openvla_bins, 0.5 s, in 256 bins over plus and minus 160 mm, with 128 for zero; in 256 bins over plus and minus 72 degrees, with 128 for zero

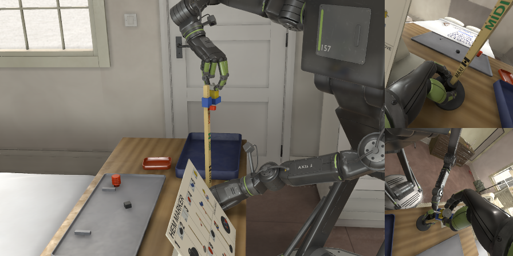R 60 -126 1287, -1 94 33, 72 23 -65, 24, tips 14 28 124, 24 66 125, 6 66 125, -10 43 56, -22 42 51. L 51 210 1360, -39 34 86, 85 -22 48, 29, tips 15 -24 124, 24 -67 125, 7 -69 125, -10 -43 56, -22 -42 51. Base. Camera 712, -3 -93 -35

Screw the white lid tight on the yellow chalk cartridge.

128 128 128 128 109 121 81 129 126 128 128 130 128 128 129 128 128 127 132 128 127 132 128 128 128 128 128 128 38 128 128 128 128 128 128 128 128 128 128 128 128 128 128 128 128 128 128
